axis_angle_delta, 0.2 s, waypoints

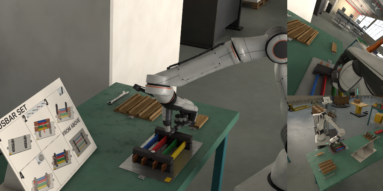R 473 181 918, 2 -6 -100, 7 -100 6, 0, tips 24 52 154, 26 79 157, 9 63 92, -14 59 83, -31 58 75. Base. Camera -545 1387 1772, 64 -65 -41, -70 -72 4

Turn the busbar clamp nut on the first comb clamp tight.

position: 0.2 0.2 -0.3; rotation: 0.01 0.03 -1.00 28.8; thumb: 0.1 0.6 -0.2; index: 0.1 -0.6 -0.3; middle: 0.0 0.0 -0.2; ring: 0.0 0.1 -0.2; little: 0.0 0.0 -0.1
base: 0.0 0.0 0.0
